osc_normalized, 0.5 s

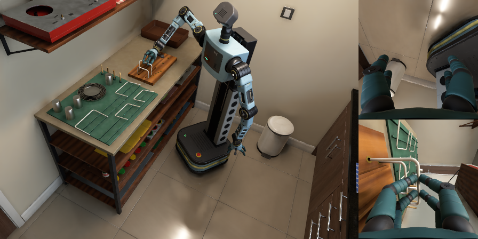R 436 -359 971, 80 58 -16, 12 10 99, 1, tips 19 -9 130, 19 8 131, -19 8 131, -19 -8 131. L -63 328 447, -31 -5 -95, 70 -68 -19, 112, tips 19 66 131, 19 -66 131, -19 -66 131, -19 66 131. Base. Camera 1107 1199 2128, -39 -58 -72, -88 47 10

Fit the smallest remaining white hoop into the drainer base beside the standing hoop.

[0.009, 0.002, -0.015, 0.000, 0.000, 0.000, 1.00, 0.000, 0.000, 0.000, 0.000, 0.000, 0.000, 0.000, 0.000, 0.000, 0.000, 0.000, 0.000, 0.000, 0.000, 0.000, 0.000, 0.000, 0.000, -1.00, 0.000, 0.000, 0.000, 0.000, 0.000, 0.000, 0.000, 0.000, 0.000, 0.000, 0.000, 0.000, 0.000, 0.000, 0.000]
